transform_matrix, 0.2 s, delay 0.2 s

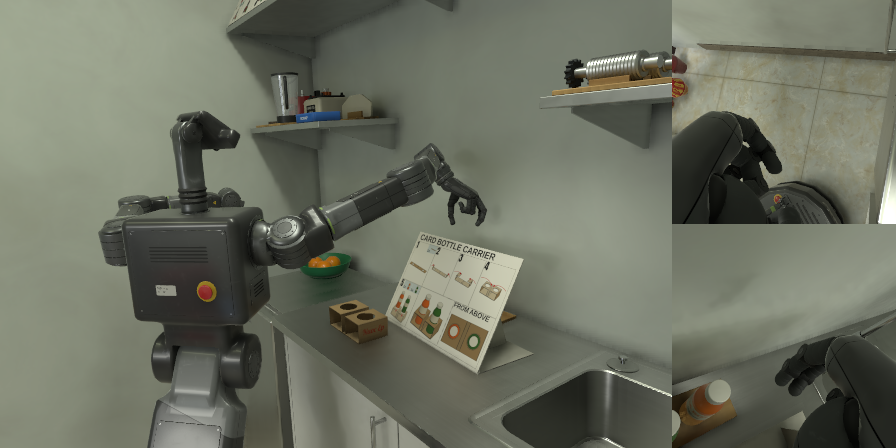R 464 -633 1219, -1 0 -100, -18 -98 0, 60, tips 15 9 125, 24 84 126, 6 84 126, -10 40 66, -22 39 59. L 514 172 1083, 0 -42 -91, 0 -91 42, 18, tips 17 -24 106, 17 -70 108, 6 -44 74, -10 -40 66, -22 -39 60. Base. Camera -983 -575 1507, 95 23 -19, 22 -97 -6
right matrix: 0.984 -0.177 -0.008 0.464 -0.177 -0.984 0.004 -0.633 -0.008 -0.002 -1.000 1.219; gripper: 0.060; thumb: 0.015 0.009 0.125; index: 0.024 0.084 0.126; middle: 0.006 0.084 0.126; ring: -0.010 0.040 0.066; little: -0.022 0.039 0.059
left matrix: 1.000 0.001 0.000 0.514 0.001 -0.905 -0.425 0.172 -0.001 0.425 -0.905 1.083; gripper: 0.018; thumb: 0.017 -0.024 0.106; index: 0.017 -0.070 0.108; middle: 0.006 -0.044 0.074; ring: -0.010 -0.040 0.066; little: -0.022 -0.039 0.060
base: 0.000 0.000 0.000

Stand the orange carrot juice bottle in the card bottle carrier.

right matrix: 0.984 -0.177 -0.003 0.482 -0.177 -0.984 -0.003 -0.694 -0.003 0.004 -1.000 1.143; index: 0.023 0.084 0.126; ring: -0.010 0.041 0.067; little: -0.021 0.040 0.059
left matrix: 1.000 0.001 -0.001 0.515 0.001 -0.905 -0.426 0.172 -0.001 0.426 -0.905 1.083; middle: 0.006 -0.043 0.074; little: -0.021 -0.039 0.060
